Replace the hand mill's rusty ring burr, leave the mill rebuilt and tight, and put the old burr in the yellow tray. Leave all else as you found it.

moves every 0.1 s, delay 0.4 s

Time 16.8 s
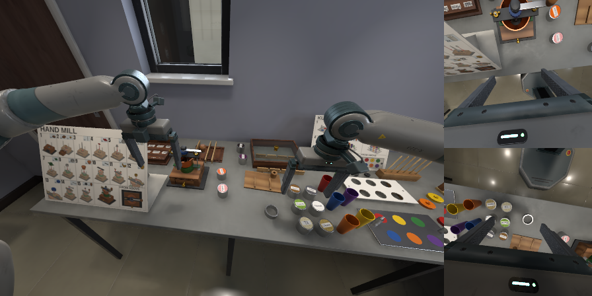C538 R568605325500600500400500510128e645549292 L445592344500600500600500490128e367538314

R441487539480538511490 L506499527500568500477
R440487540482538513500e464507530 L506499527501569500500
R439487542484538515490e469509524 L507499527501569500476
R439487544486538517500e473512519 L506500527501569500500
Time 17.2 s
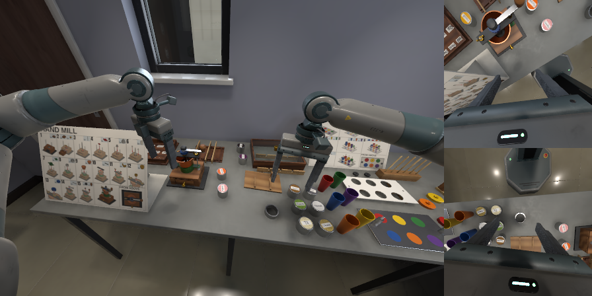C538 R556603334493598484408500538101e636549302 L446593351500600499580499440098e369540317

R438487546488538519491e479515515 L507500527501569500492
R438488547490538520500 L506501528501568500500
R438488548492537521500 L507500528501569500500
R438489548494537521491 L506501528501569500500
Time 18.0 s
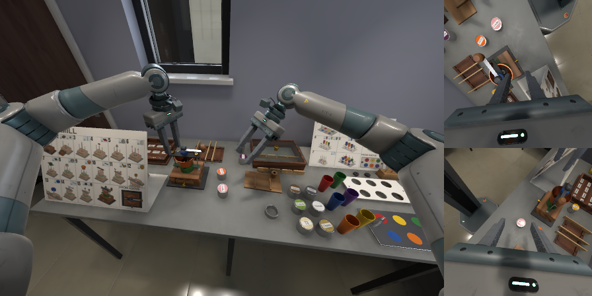C538 R516596363441578479467501594063e617556317 L450593369500600499442499418042e379543325

R457507524502516511500 L506505526501567500500e520504512
R469507513502509506500 L505506523501561499500
R481506505 L504506517501548500500
R490504501 L503505510501534500500
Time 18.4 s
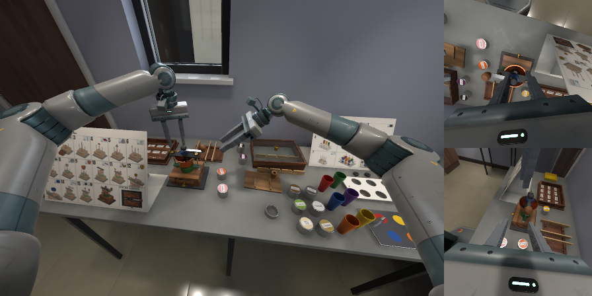C538 R496594378423564502503501600056e612562320 L452594379500600499402500482042e385545329

R495502500501501501500 L502504505501522500500
R499500499 L502503502500513500500
L501501501500507500500
hold
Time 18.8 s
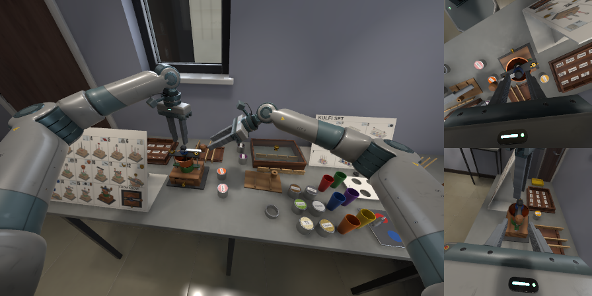C538 R486596383419558511513501599056e607566322 L453596386500600499410500544042e390546332

hold
hold
hold
hold
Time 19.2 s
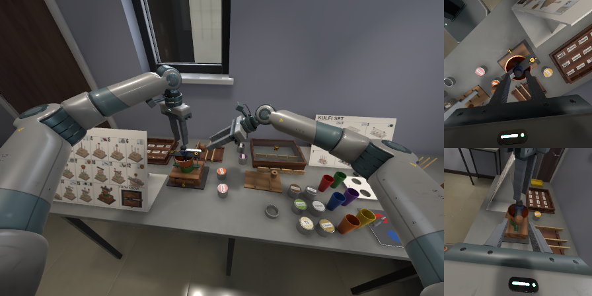C538 R485597383419557511514500599056e606567322 L454597387500600500418500557042e391547332

L501499498
R501498498 L501498497
hold
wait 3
R492506502 L501508500
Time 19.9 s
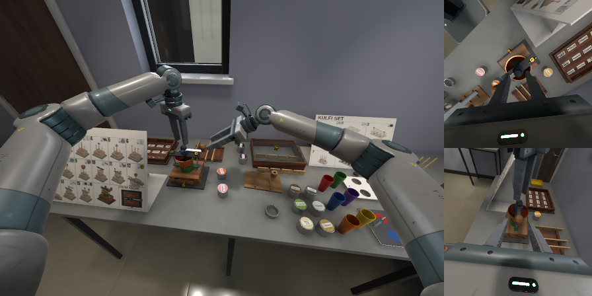C538 R485597383419557511514500599056e607567322 L454597387500600500418500558042e391547332

R483513505 L502516501
R475518506 L501523501
R473519506 L501523500
R477516503 L500519499
R484511501 L501514499
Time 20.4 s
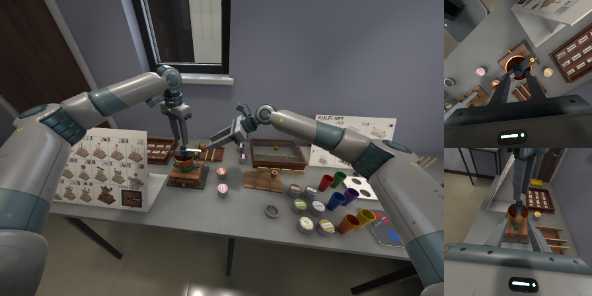C538 R485597383419557512514500599056e606567323 L454597387500600500418500558042e391547332

R491505500 L501508499
L501503498
hold
hold
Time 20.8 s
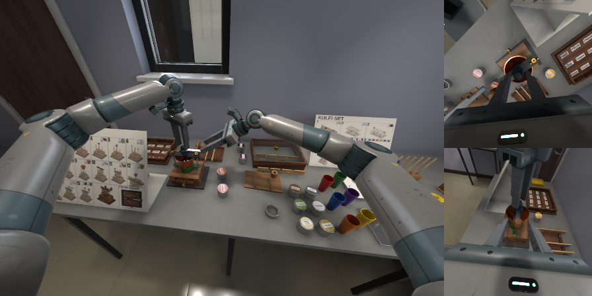C538 R477603385419557511514501599056e599570325 L454605387500600500418500558042e391551332

hold
R501499498500500500460 L501499499500500500460
R501499498500500500460 L501499499500500500460
R501499499500500500460 L501499499500500500470
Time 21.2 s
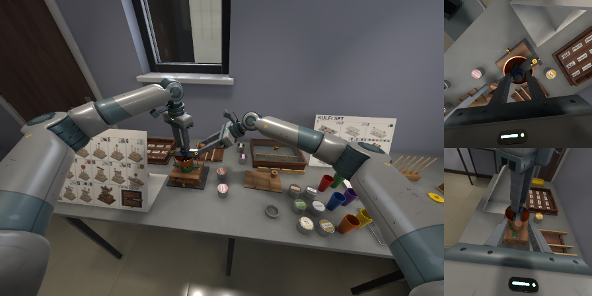C538 R474605385419557511514500599056e597571326 L454607387500600500418500558042e390552332

R501499499500500500473
hold
hold
hold
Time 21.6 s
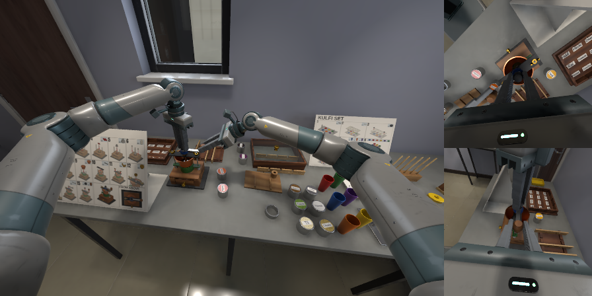C538 R474605385419557511514500599027e597571326 L454607387500600500418500558027e390552332

hold
L501499499500477500500e501498500
L501499499501454500500
L501499499501435500500
L501499499500428500500
L501499499500426500500e502500501
L502499499500426500500
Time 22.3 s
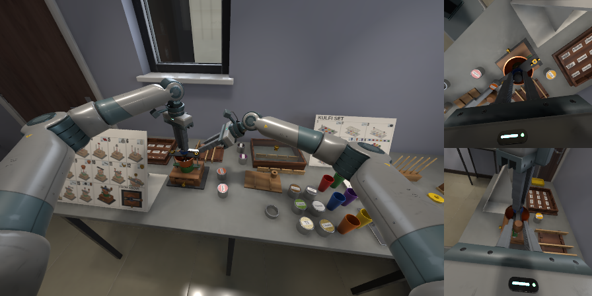C538 R474605385419557511514500599027e597571326 L454607388500600500416500554027e390552332

L502499499500425500500
L502499499500425500500
L502499499500425500500e503501501
L501499499500425500500
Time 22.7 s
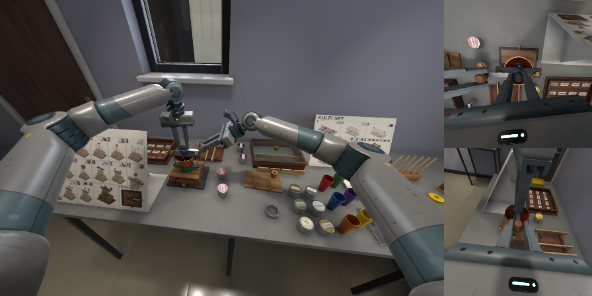C538 R474605385419557511514500599027e597571326 L454607388500600500402500482027e390552332

L501499499500425500500
Re497502501 L501499499500425500500e503499501
L501499499500425500500
L501499499500425500500
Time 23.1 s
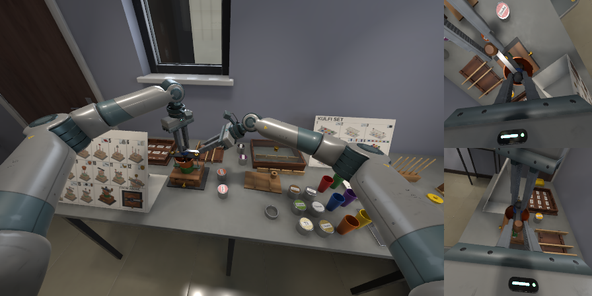C538 R474606385419557511514500599027e597572326 L454608388500600500448500415027e391553333

L500499499500425500500
L500499499500426499500e502500501
L500499499500426499500
L500499499500425499500
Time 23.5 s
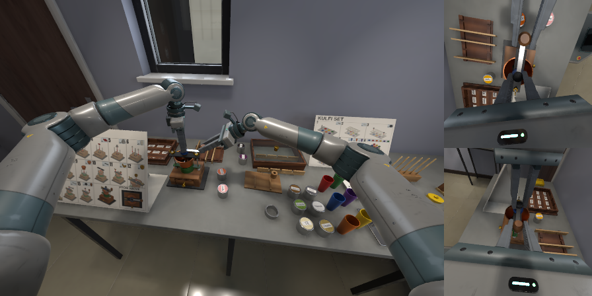C538 R474605385419557511514500599027e597571326 L454608388500600500528500404027e391552333

L501499499500425499500
L501499499500425499500e502500501
L501499498500425499500
L501499498500425499500
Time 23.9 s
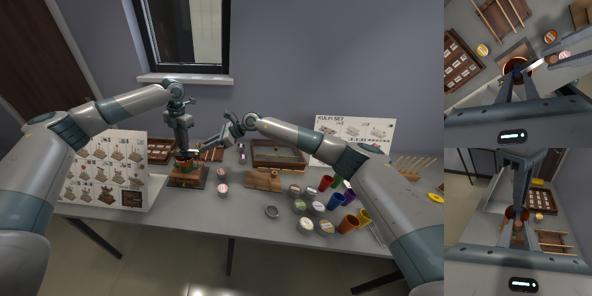C538 R474605385419557511514500599027e597571326 L454607388499600500590501456027e391551333

L501499498501425499500
L501499498501425499500e500501500
L501499498501425499500
L501499498501425499500
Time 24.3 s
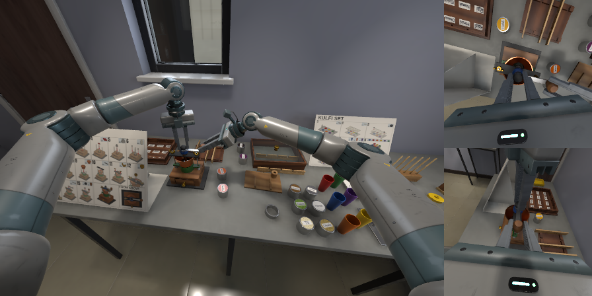C538 R474605385419557511514500599027e597571326 L454607388499600500593501538027e391551333

L501499499501426500500
L501499499500442500500e501500500
L501499499500465500500
hold
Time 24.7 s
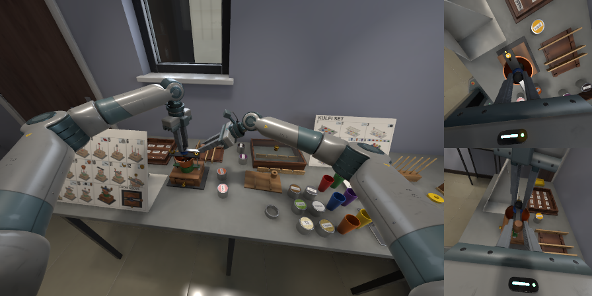C538 R474605385419557511514501599027e597571326 L454607388500600500534500594027e391552332

hold
hold
hold
L501499499501499500513
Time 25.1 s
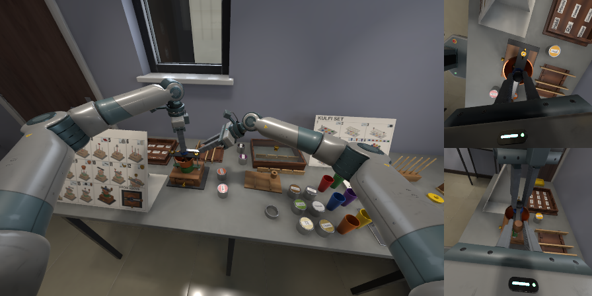C538 R474605385419557511514500599027e597571326 L454607388500600499467501594027e390552332

hold
hold
hold
L501499498500507500500
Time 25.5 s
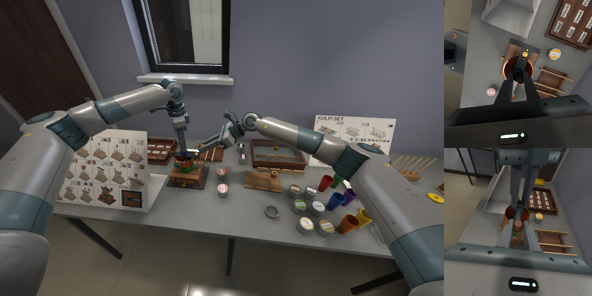C538 R474605385419557511514500599027e597571326 L454607388500600499463500593027e390551332

L501499498500529500500
L501499499500551500500
L501499499500567500500
Re497502501 L501499499500573500500e504501502
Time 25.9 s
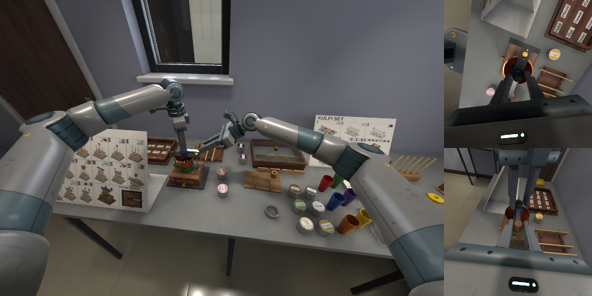C538 R474605385419557511514500599027e597571326 L454607388500600500462500592040e390551332

L502500499500575500500
L501500499500576500500
L501499499500577500500e505500503
L501499499500577501500
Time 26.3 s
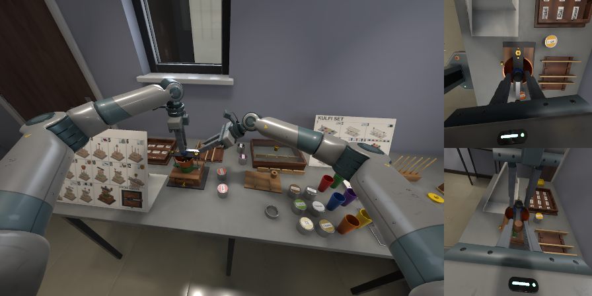C538 R474605385419557511514500599027e597571326 L454607388500600500505500600040e390552332

L501499499500577501500
L501499498500576500500
L501499498500576500500e502499501
L501499499500576500500
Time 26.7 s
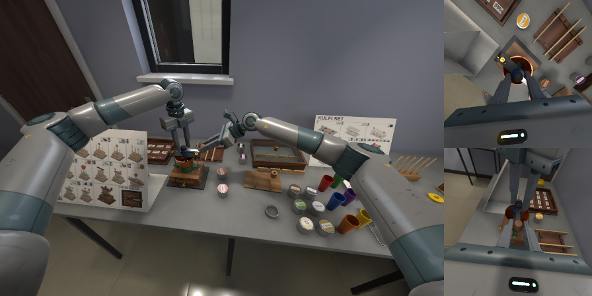C538 R474605385419557511514500599027e597571326 L454607388501600500578500562040e390552332

L501499499500577500500
L501499499500577500500
L501499499500576500500
L501499499500576500500e503499501
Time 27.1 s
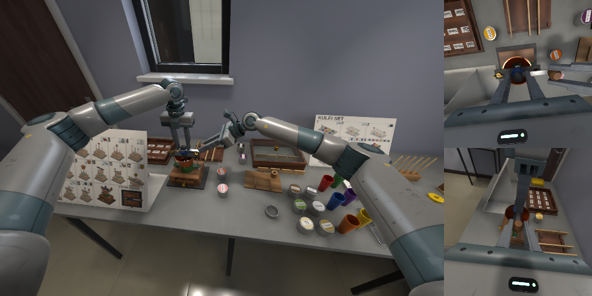C538 R474605385419557511514500599027e597571326 L454607388500600500598500481040e390552332

Re499498501 L501499499501576500500
L501498499501577500500
L500498498501577500500
L500498498500577500500
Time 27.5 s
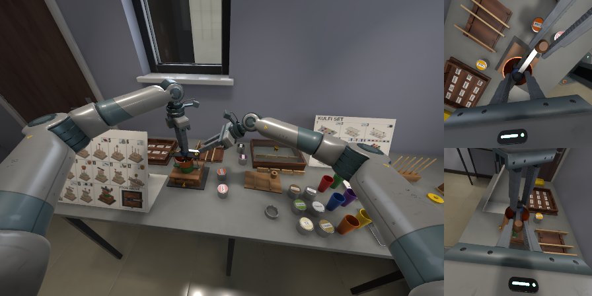C538 R474606385419557511514500599027e597572326 L454608388501600500550499413040e390553332

L500499498500576501500
L501499499500576500500e505500503
L501499499500576500500
L501499499500577500500
